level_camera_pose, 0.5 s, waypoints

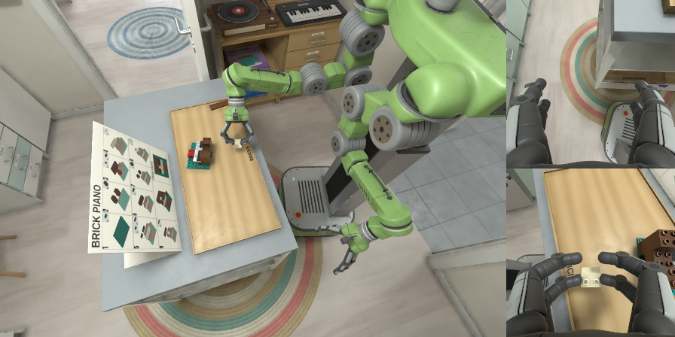R -57 756 524, 1 77 -63, -100 -2 -3, 20, tips 18 -18 131, 18 18 131, -18 20 132, -18 -20 132. L 279 844 136, -52 84 -18, -31 2 95, 126, tips 18 74 147, 18 -74 147, -18 -74 147, -18 74 147. Base. Camera 835, 1 88 48, 100 -1 0
R486689381501577437400498497020t500500500i500500500m500500500r500500500 L570711284448584482469502595126t500500500i500500500m500500500r500500500 B500500500

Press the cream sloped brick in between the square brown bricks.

R477686379476578442406497534020m500489495r500510494
